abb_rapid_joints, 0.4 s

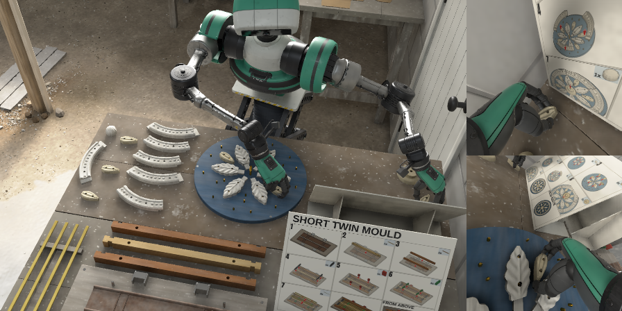R joints 102 -1 -88 71 86 -55 3, 522 221 31, 1 0 -100, 35 94 0, 54, tips 15 12 124, 24 84 125, 6 78 125, -10 43 56, -22 41 51. L joints -28 64 58 102 39 -91 63, 357 682 23, 0 0 -100, -18 -98 0, 23, tips 16 -26 125, 24 -64 126, 6 -65 126, -10 -40 59, -21 -40 54. Torso joints 162. Base. Camera 1527 523 1309, -62 -28 -73, -42 91 1
T_ROB_R: MoveAbsJ [102.3,-1.1,-87.6,71.0,85.7,-54.7,2.7], vmax, fine, tool0;
T_ROB_R: g_MoveTo 54.3;
T_ROB_R: Set_thumb [14.9,12.1,124.2];
T_ROB_R: Set_index [24.3,84.5,125.2];
T_ROB_R: Set_middle [6.1,78.3,124.7];
T_ROB_R: Set_ring [-9.8,43.0,56.2];
T_ROB_R: Set_little [-21.7,41.5,50.7];
T_ROB_L: MoveAbsJ [-27.8,63.9,58.3,102.1,39.0,-91.5,63.2], vmax, fine, tool0;
T_ROB_L: g_MoveTo 23.4;
T_ROB_L: Set_thumb [15.6,-26.4,124.6];
T_ROB_L: Set_index [24.0,-64.2,125.9];
T_ROB_L: Set_middle [6.2,-65.5,125.6];
T_ROB_L: Set_ring [-9.7,-40.3,59.3];
T_ROB_L: Set_little [-21.1,-39.9,54.1];
Set_torso [162.0];
Set_base [0.0,0.0,0.0];

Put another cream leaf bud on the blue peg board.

T_ROB_R: MoveAbsJ [102.4,-1.1,-87.5,71.0,85.8,-54.8,2.8], vmax, fine, tool0;
T_ROB_R: g_MoveTo 60.7;
T_ROB_R: Set_thumb [14.8,8.3,124.2];
T_ROB_R: Set_index [24.5,88.0,125.2];
T_ROB_R: Set_middle [6.1,81.8,124.7];
T_ROB_R: Set_ring [-10.0,42.5,56.1];
T_ROB_R: Set_little [-21.0,40.6,51.1];
T_ROB_L: MoveAbsJ [-27.9,60.4,66.0,110.5,46.6,-91.1,46.0], vmax, fine, tool0;
T_ROB_L: g_MoveTo 8.7;
T_ROB_L: Set_thumb [16.6,-40.1,121.0];
T_ROB_L: Set_index [22.8,-56.4,123.8];
T_ROB_L: Set_middle [5.9,-58.7,123.3];
T_ROB_L: Set_ring [-10.2,-41.7,56.5];
T_ROB_L: Set_little [-21.4,-41.7,50.9];
Set_base [-0.1,0.0,0.0];
